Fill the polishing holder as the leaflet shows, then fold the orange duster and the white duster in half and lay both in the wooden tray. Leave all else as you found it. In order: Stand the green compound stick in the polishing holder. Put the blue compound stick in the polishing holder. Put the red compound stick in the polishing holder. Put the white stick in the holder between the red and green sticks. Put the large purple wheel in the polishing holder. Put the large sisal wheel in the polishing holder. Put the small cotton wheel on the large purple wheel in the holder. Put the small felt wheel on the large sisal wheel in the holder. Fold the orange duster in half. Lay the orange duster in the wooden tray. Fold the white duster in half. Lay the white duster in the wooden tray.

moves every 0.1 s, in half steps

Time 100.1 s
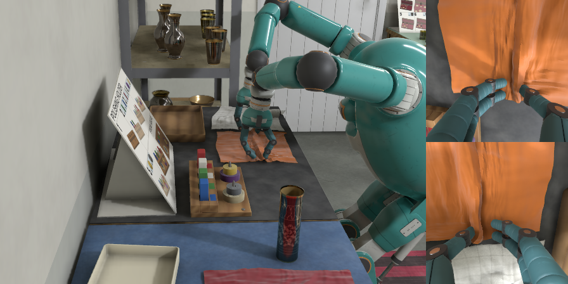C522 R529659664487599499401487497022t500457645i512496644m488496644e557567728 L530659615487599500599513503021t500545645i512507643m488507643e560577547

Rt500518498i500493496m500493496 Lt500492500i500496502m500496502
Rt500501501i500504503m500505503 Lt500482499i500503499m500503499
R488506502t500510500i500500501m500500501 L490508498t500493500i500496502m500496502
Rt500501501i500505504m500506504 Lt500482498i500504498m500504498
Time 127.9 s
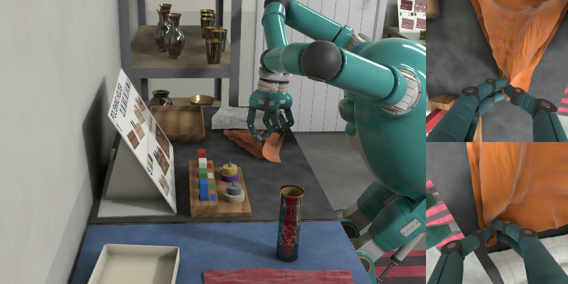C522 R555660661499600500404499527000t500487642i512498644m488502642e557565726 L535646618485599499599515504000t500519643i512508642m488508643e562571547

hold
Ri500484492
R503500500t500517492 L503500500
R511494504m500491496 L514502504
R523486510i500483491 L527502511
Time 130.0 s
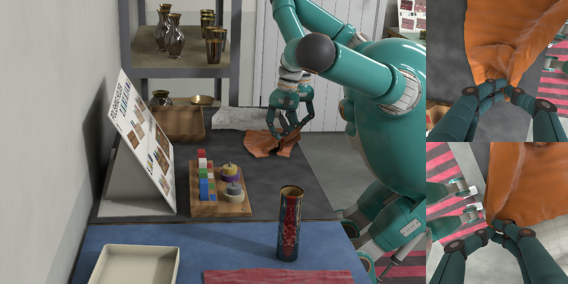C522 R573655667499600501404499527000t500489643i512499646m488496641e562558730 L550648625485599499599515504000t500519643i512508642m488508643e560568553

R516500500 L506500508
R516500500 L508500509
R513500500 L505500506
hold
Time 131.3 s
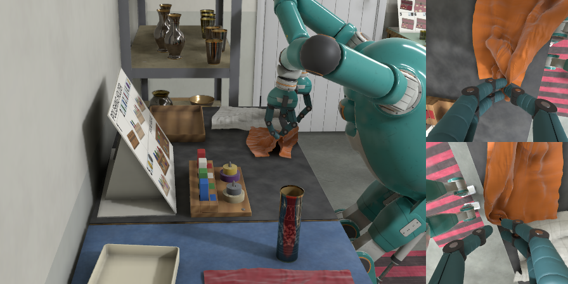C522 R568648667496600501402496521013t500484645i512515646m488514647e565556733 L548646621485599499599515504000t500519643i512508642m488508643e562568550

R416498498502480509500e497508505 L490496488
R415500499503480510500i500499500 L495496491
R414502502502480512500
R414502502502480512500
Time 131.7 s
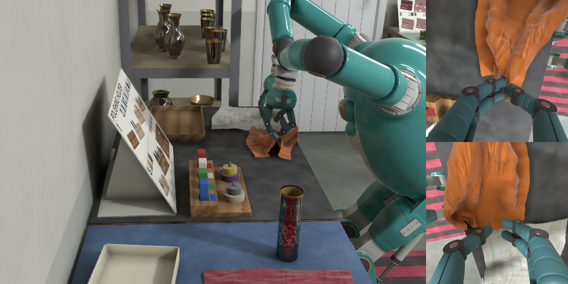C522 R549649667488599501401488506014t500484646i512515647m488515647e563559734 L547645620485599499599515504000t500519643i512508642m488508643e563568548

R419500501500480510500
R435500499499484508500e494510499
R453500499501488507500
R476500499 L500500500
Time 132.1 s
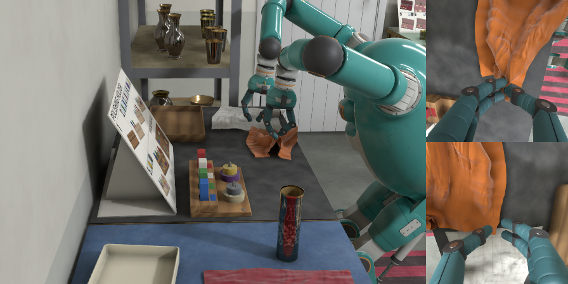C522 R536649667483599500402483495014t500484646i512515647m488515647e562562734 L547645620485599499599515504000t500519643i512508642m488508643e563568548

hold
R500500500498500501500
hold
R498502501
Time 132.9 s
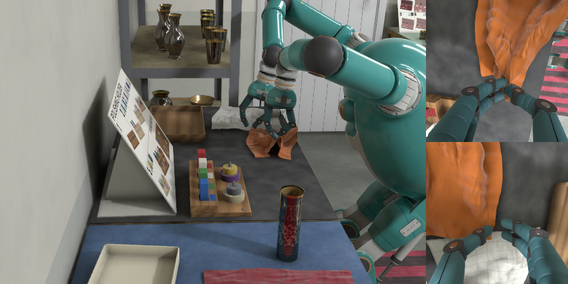C522 R534655668473596498404473495014t500484646i512515647m488515647e561564735 L547645620485599499599515504000t500519643i512508642m488508643e563568548

R498530501
R498524501501500502500
R486514498
R472506494e494502489 L499500498
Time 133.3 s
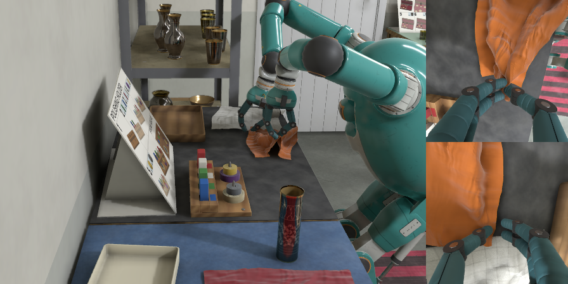C522 R532659668472596499404471495013t500484646i512515647m488515647e559567734 L547645620485599499599515504000t500519643i512508642m488508643e563568548

R464504493 L490502498
R459502494 L482502497
R461502493 L481504495
R461502493 L481502495
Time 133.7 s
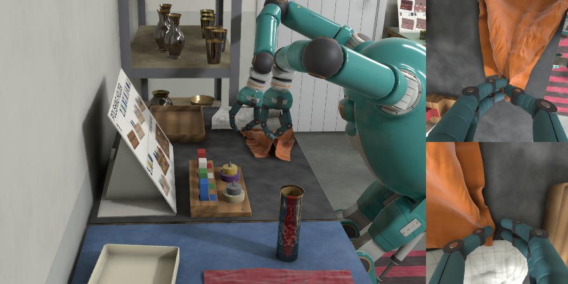C522 R524659666472596499404472495013t500484646i512515647m488515647e557568731 L544646619485599499599515504000t500519643i512508642m488508643e563569547

R465502495 L481502495
R468502495t500500499 L481502495
R465502495 L481502495e502498499
R464502493 L481502495
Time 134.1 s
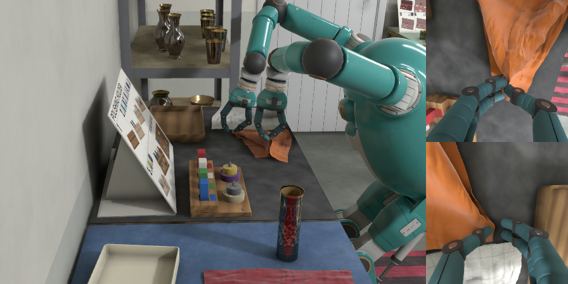C522 R517659665472596499404472495014t500484645i512515647m488515647e556570730 L540646618485599499599515504000t500519643i512508642m488508643e563570547

R464502493t500501500 L482502497
R464502493 L481504495
R462500495e493508485 L481502495
R464500493e495504484 L483502495
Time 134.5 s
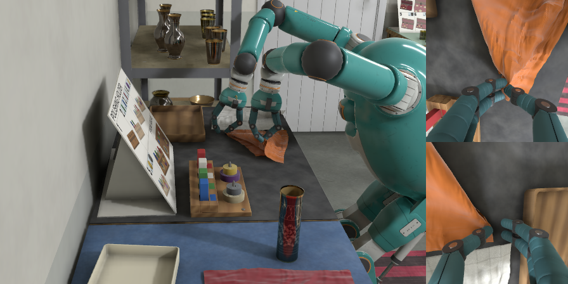C522 R509659664472596499404472495013t500484645i512515647m488515647e554572727 L536646617485599499599515504000t500519643i512508642m488508643e563571547

R467500494t500500501 L490502498
R471498495
R487484497 L500500500
R508470501
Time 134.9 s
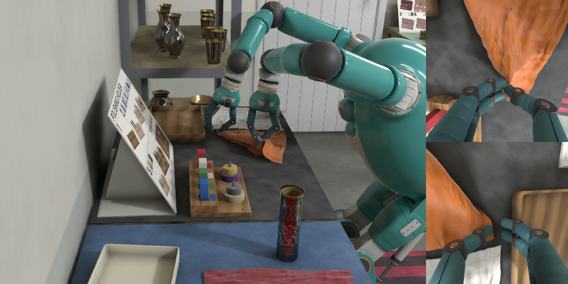C522 R505657663472596499404472495013t500484646i512515647m488515647e553573725 L535647617485599499599515504000t500519643i512508642m488508643e562571547

R525458503500500497500
R537456504499500493500
R550462508500500484500
R561472512501500476500e514480517
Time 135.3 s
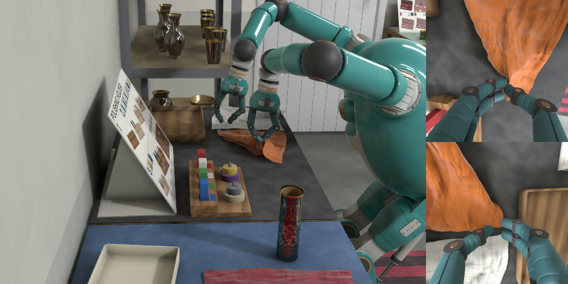C522 R515648665480598499402480495013t500484646i512515647m488515647e556568729 L535647617485599499599515504000t500519643i512508642m488508643e562571547

R564478513501500473500e511484514
R561480512501500473500e510490515
R549484509501500479500
R533488506502500486500
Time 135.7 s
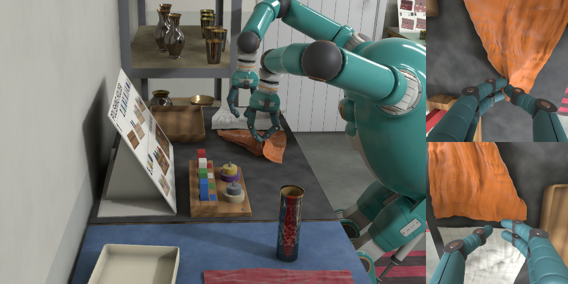C522 R527644667496600499400496494013t500484646i512515647m488515647e559566732 L535647617485599499599515504000t500519643i512508642m488508643e562571547

R518494503501500492500
hold
hold
hold
Rt500497501i500503501m500503501
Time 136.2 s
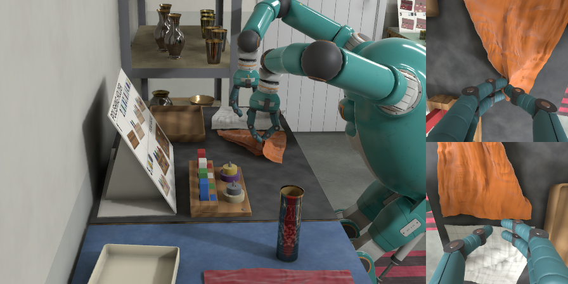C522 R528644667499600500400499494013t500484646i512515647m488515647e559566733 L535647617485599499599515504000t500519643i512508642m488508643e562571547

Rt500483504i500517504m500517504
Rt500462505i500535505m500535505
Rt500452500i500549500m500551500
Rt500458496i500540497m500541497
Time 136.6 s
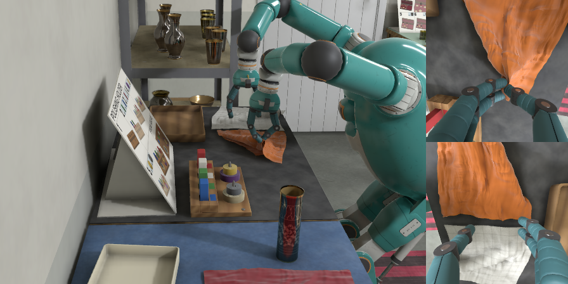C522 R528644667499600500400499494093t500444650i512554651m488555652e559566733 L535647617485599499599515504000t500519643i512508642m488508643e562571547

Rt500476495i500528494m500528494
Rt500487496i500514496
Rm500506498
hold
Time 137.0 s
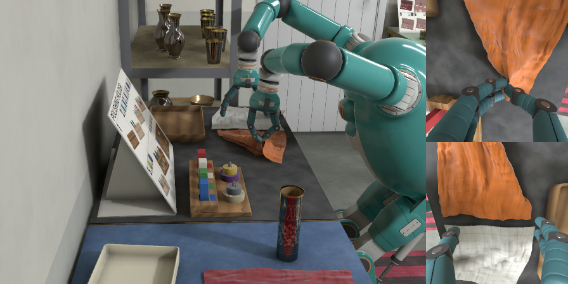C522 R528644667499600500400499494126t500426646i512573647m488574647e559566733 L535647617485599499599515504000t500519643i512508642m488508643e562571547

hold
R507502499t500503501i500498501m500498501 L502504496
R513504497t500510503i500493502m500493502 L505508491
R517504496t500505500i500495500m500495500 L507510487
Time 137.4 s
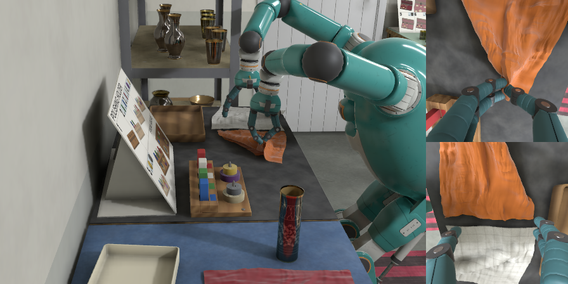C522 R530644667499600500400499494122t500431647i512570648m488570648e559566733 L536648616485599499599515504000t500519643i512508642m488508643e563571546

R517502496t500503499 L506508488
R516504497t500500499i500498499m500498499 L504504492
R515504496t500502499i500497499m500497499
R516504497t500503500i500496500m500496500 L500500500
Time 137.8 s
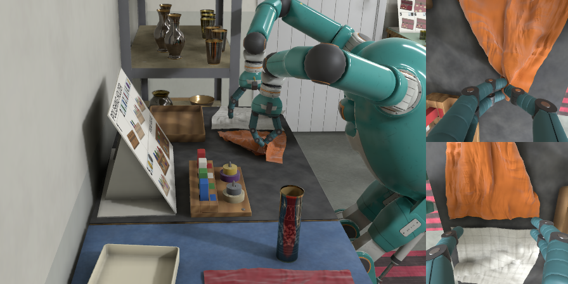C522 R534645666499600500400499494115t500433646i512565647m488566647e559565733 L536649614485599499599515504000t500519643i512508642m488508643e564572544

R517504496t500503500i500496500m500496500
R517504496t500503500i500496500m500496500
R516504495t500503500i500496500m500496500
R515504496i500496500m500496500
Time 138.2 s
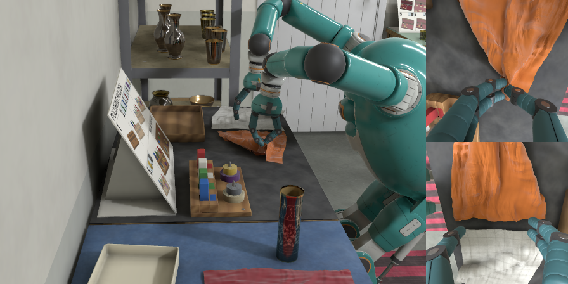C522 R537646665499600500400499494107t500437646i512561647m488561647e559565733 L536649614485599499599515504000t500519643i512508642m488508643e564572544

R516506497t500506500i500496500m500496500
R517504496t500503500i500496500m500496500
R517504496t500506500i500496500m500496500e503492497
R517504496t500502500i500496500m500496500e503492495
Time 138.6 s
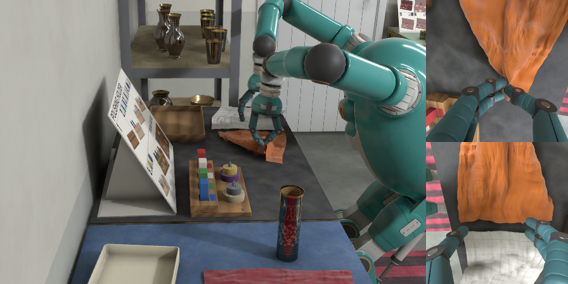C522 R541647665499600500400499494097t500442646i512556647m488557647e560564733 L536649614485599499599515504000t500519643i512508642m488508643e564572544

R516504497t500506500i500495500m500496500
R516504497t500507500i500495500m500496500 L500500500
R516504497i500495500m500496500
R517504496t500506500i500495500m500496500
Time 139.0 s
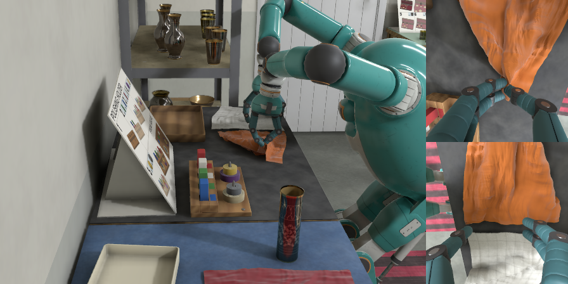C522 R545648664499600500400499494085t500449646i512551647m488552647e560563732 L536649614485599499599515504000t500519643i512508642m488508643e564572544

R517504496i500495500m500495500
R516504495t500506500i500495500m500495500
R516504495t500504500i500495500m500495500
R516504497t500506499i500495500m500495500
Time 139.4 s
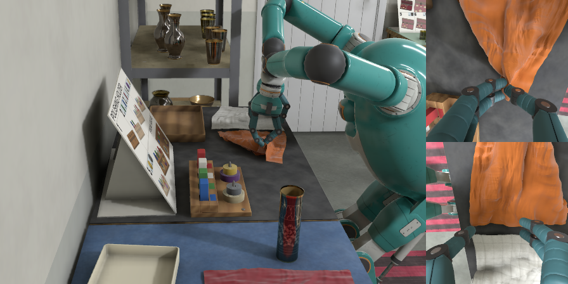C522 R548649663499600500400499494074t500454646i512545647m488547647e560563731 L536649614485599499599515504000t500519643i512508642m488508643e564572544

R516504497t500504499i500495500m500495500
R517504496t500506500i500495500m500495500
R517504496500500497500t500504500i500495500m500495500
R515508496t500504500i500495500m500495500
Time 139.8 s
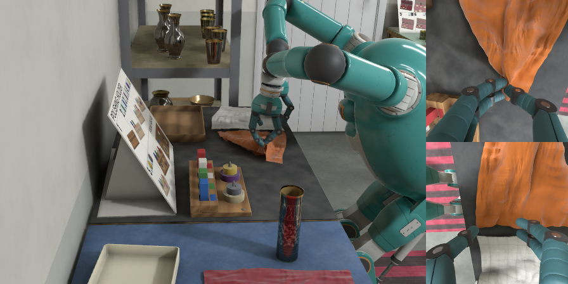C522 R552650662500600500400500494063t500460646i512540647m488541647e560563731 L536649614485599499599515504000t500519643i512508642m488508643e564572544

R512512498t500505500i500495500m500495500
R507516499t500505500i500495500m500495500
R504516499t500504500i500495500m500495500
R502512499i500498500m500498500
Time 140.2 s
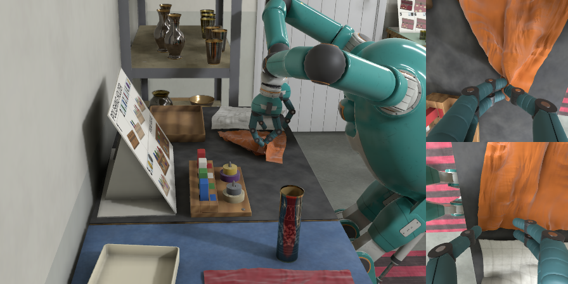C522 R553653662500600500400500494052t500465645i512534647m488536647e559564730 L536649614485599499599515504000t500519643i512508642m488508643e564572544

Rt500509498i500493499m500493499
Rt500501500i500499500m500498500
hold
R500498500500498500500 Lt500477489
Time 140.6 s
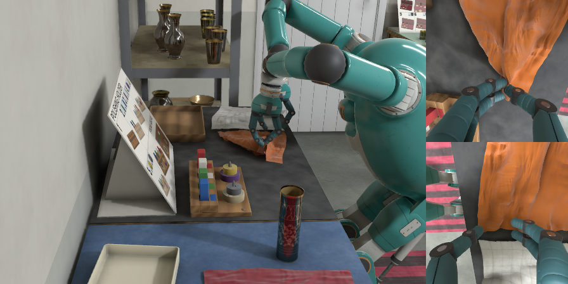C522 R553653662500600500400500494048t500467645i512532647m488533647e559564730 L536649614485599499599515504000t500519643i512508642m488508643e564572544

R500500497500486500500e502492496 L503504503i500515490
R501500494500474500500t500499500i500501500 L508510507t500478489m500515490
R499502493500468500500t500499500 L509512508
R501502494500466500500 L509512508i500514490
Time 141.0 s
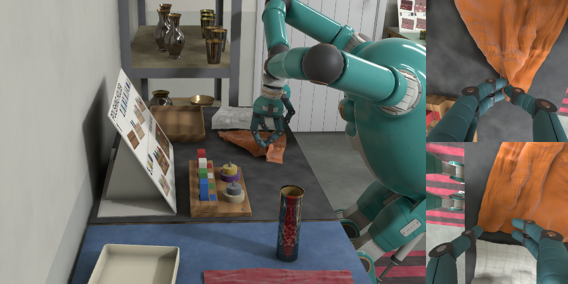C522 R553653661500600500403500475050t500466645i512533647m488533647e558564729 L538650616485599499599515504000t500519643i512508643m488508643e563572545

R501500494500466500500 L508510509t500478490
R502502493502464499500t500499500 L509510508
R501502492502464499500 L507506505
R501502492500466500500
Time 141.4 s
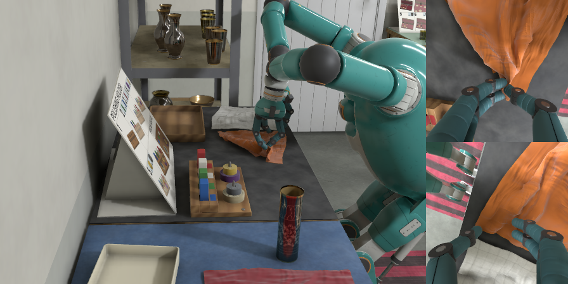C522 R554653659501600500413501451050t500465645i512533647m488533647e557566728 L539652617485599499599515504000t500518643i512508642m488508643e562573547

R501500494500466500500
R501502494502466499500i500501500m500501500
R499504493502466499500
R499508493500470500500e495506491
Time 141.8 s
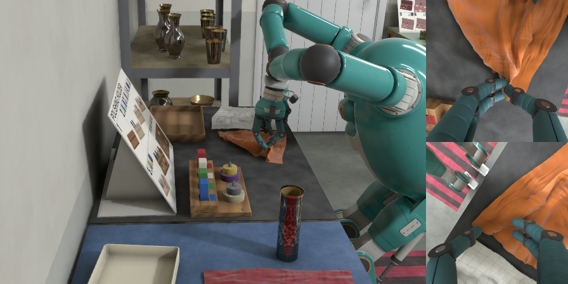C522 R554654658501600501428501430051t500465645i512534647m488534647e556569727 L539652617485599499599515504000t500518643i512508642m488508643e562573547

R502516496500480500500e495506491
R502522499500492500500e495506491
R500524500500498500500e493512495
R500522500
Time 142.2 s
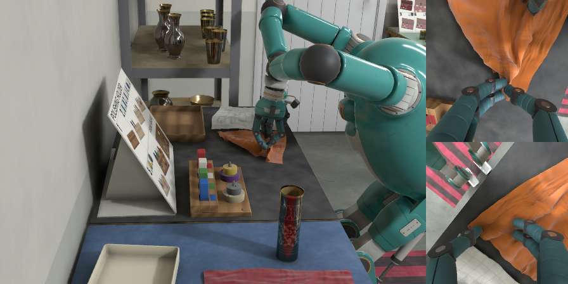C522 R554659658501600501433502426051t500465645i512534647m488534647e555570725 L539652617485599499599515504000t500518643i512508642m488508643e562573547

R500514500
hold
hold
R501502502t500505500i500495500m500495500 L503500503
R503502503 L504500505
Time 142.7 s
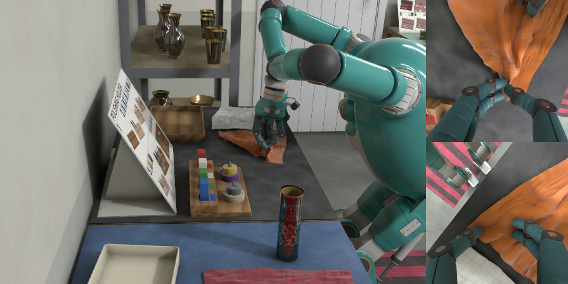C522 R554660657501600501433501426050t500466645i512533646m488533647e554571725 L539652617485599499599515504000t500518643i512508642m488508643e561573547

R504502505t500505500 L503500507
R505502506t500505500i500495500m500495500 L503500507
R505502506t500505500i500495500m500495500 L506500508
Rt500505500m500495500 L506500508
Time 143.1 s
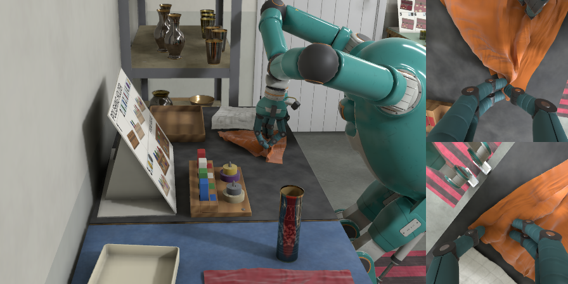C522 R554660658500600501433501426040t500472645i512531647m488528647e554571726 L540652619485599499599515504000t500518643i512508642m488508643e561573548

R504502505t500505500i500495500m500495500 L505500506
R505502506t500505500i500495500m500495500 L505500506
R505502506t500505500i500494500m500495500 L505500506
R505502506t500505500m500495500 L505500506
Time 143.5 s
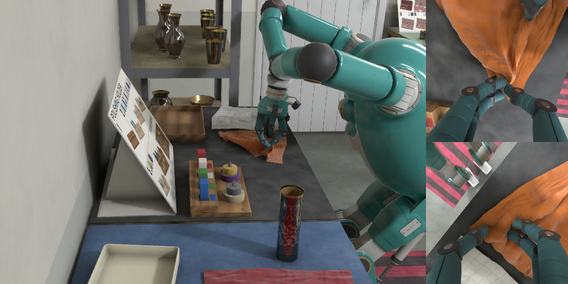C522 R555660659500600501433501426031t500478645i512530647m488523647e555571727 L541652620485599499599515504000t500518643i512508642m488508643e560572549

R505502506t500505500i500499499m500495500 L506500508
R505502506t500505500m500495500 L506500508
R505502506t500505500m500495500 L505500506e499492508
R504502505t500505500m500495500 L505500506
